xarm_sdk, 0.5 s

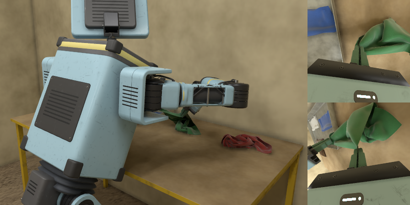R 555 -38 913, 18 60 -78, 14 -80 -58, 2. L 583 139 913, 36 -13 -92, -32 -95 1, 3. Base. Camera -651 -887 1366, 73 64 -26, 66 -75 1
right.set_servo_cartesian([555.4, -38.1, 913.0, -143.6, -13.1, 0.6])
right.set_gripper_position(15)
left.set_servo_cartesian([583.5, 139.0, 913.4, 179.6, -22.4, -18.5])
left.set_gripper_position(22)
base.move(0.0, 0.0, 0.0)

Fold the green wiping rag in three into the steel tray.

right.set_servo_cartesian([554.1, -42.6, 984.2, -147.2, -14.8, 0.8])
right.set_gripper_position(0)
left.set_servo_cartesian([566.6, 143.8, 986.5, 179.4, -21.0, -7.6])
left.set_gripper_position(0)
